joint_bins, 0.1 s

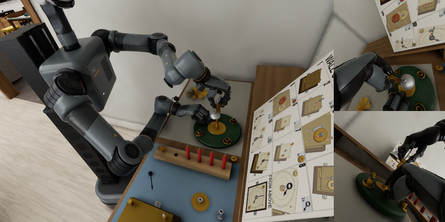R joints 40 41 -81 107 -31 -102 108, 563 -123 41, 64 -32 -70, 63 -32 71, 12, tips 17 33 123, 25 61 124, 6 61 124, -13 40 67. L joints 85 11 -70 78 46 -95 94, 606 -150 161, 0 -1 -100, -97 -24 0, 15, tips 16 -31 123, 25 -62 125, 6 -62 124, -14 -42 57. Torso joints 562. Base. Camera 475 -691 629, -11 74 -66, 99 2 -14

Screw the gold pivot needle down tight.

128 128 128 128 128 128 128 65 128 128 128 128 128 128 128 128 128 128 128 128 123 139 130 140 129 148 98 0 128 128 128 128 128 128 128 128 128 128 128 128 128 128 128 128
